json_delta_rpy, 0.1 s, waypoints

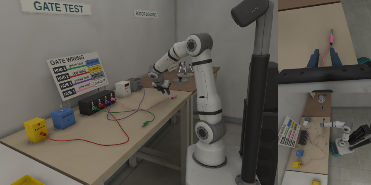R 319 -399 59, -22 -59 -78, -94 35 0, 30. Base. Camera 144 885 463, 26 -92 -29, -96 -25 -8

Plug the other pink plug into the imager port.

{"arm": {"position": {"x": -37.3, "y": -28.3, "z": -2.0}, "rotation": {"roll": -0.5, "pitch": 0.3, "yaw": -9.7}}}
